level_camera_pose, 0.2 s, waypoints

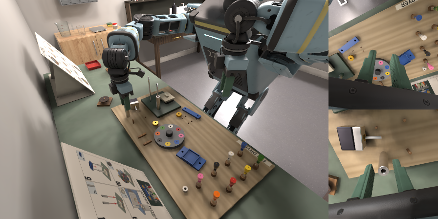R -179 443 569, -1 100 0, 55 0 -83, 34. L 182 296 446, 0 100 0, -6 0 -100, 26. Base. Camera 522, -2 64 77, 100 3 0
R455611392499600500555500417034 L546574361500600500494500400026 B500500500

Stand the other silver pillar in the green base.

R455611392500600499555500417000
